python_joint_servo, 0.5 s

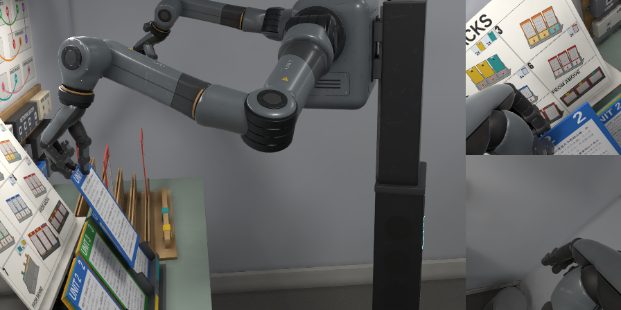R joints 58 61 -34 61 -127 71 -149, 723 -394 357, 0 0 -100, 91 -42 0, 96, tips 17 -13 122, 29 106 123, 6 107 125, -18 107 121. L joints -2 67 15 109 64 -93 29, 465 506 317, -32 -13 -94, -89 -29 34, 0, tips 16 -40 123, 24 -53 124, 6 -52 124, -14 -42 56. Torso joints 767. Base. Camera -176 1572 689, 29 -92 -28, -96 -29 -4
right.servo_j([1.007, 1.065, -0.597, 1.070, -2.224, 1.240, -2.595])
right.gripper.move(0.096)
right.move_thumb(0.017, -0.013, 0.122)
right.move_index(0.029, 0.106, 0.123)
right.move_middle(0.006, 0.107, 0.125)
right.move_ring(-0.018, 0.107, 0.121)
left.servo_j([-0.029, 1.175, 0.264, 1.895, 1.117, -1.631, 0.504])
left.gripper.move(0.000)
left.move_thumb(0.016, -0.040, 0.123)
left.move_index(0.024, -0.053, 0.124)
left.move_middle(0.006, -0.052, 0.124)
left.move_ring(-0.014, -0.042, 0.056)
torso.move(0.767)
base.move(0.000, 0.000, 0.000)

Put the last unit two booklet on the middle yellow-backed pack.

left.servo_j([-0.054, 1.170, 0.267, 1.762, 1.107, -1.580, 0.396])
left.move_thumb(0.022, -0.072, 0.107)
left.move_index(0.023, -0.036, 0.116)
left.move_middle(0.006, -0.037, 0.115)
left.move_ring(-0.014, -0.043, 0.056)
